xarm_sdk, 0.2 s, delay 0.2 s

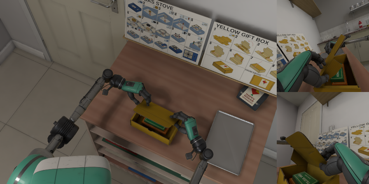R 597 -117 111, 20 90 -39, 63 18 75, 2, tips 13 39 123, 24 58 125, 6 55 123, -10 43 56, -22 42 51. L 610 43 112, -18 -61 -77, -30 78 -55, 26, tips 15 -26 124, 23 -70 125, 6 -65 125, -10 -40 61, -21 -39 55. Base. Camera -11 -256 1437, 44 23 -87, 44 -90 -2
right.set_servo_cartesian([596.7, -116.5, 110.7, 117.3, -32.3, 152.0])
right.set_gripper_position(20)
right.move_thumb(12.6, 39.5, 122.8)
right.move_index(24.4, 58.1, 125.4)
right.move_middle(5.5, 55.5, 123.2)
right.move_ring(-9.8, 43.5, 55.6)
right.move_little(-21.8, 41.7, 50.9)
left.set_servo_cartesian([610.3, 42.9, 111.6, -144.6, -18.8, -171.7])
left.set_gripper_position(233)
left.move_thumb(15.3, -26.1, 124.3)
left.move_index(23.3, -69.8, 125.0)
left.move_middle(6.2, -65.1, 125.0)
left.move_ring(-9.8, -40.4, 60.6)
left.move_little(-21.3, -39.3, 55.1)
base.move(0.0, 0.0, 0.0)

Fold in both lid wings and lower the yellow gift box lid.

right.set_servo_cartesian([590.4, -115.3, 100.0, 118.1, -30.5, 151.9])
right.set_gripper_position(0)
right.move_thumb(10.5, 52.7, 117.4)
right.move_index(22.6, 49.9, 122.5)
right.move_middle(6.1, 51.1, 120.8)
right.move_ring(-9.9, 43.7, 55.4)
right.move_little(-21.2, 41.0, 51.6)
left.set_servo_cartesian([617.8, 62.9, 155.5, -151.6, -19.5, -158.1])
left.set_gripper_position(547)
left.move_thumb(15.1, -7.9, 124.0)
left.move_index(23.3, -86.4, 125.0)
left.move_middle(6.3, -85.1, 125.1)
left.move_ring(-9.8, -40.4, 64.1)
left.move_little(-21.2, -39.3, 57.7)
base.move(0.0, -0.2, 0.0)
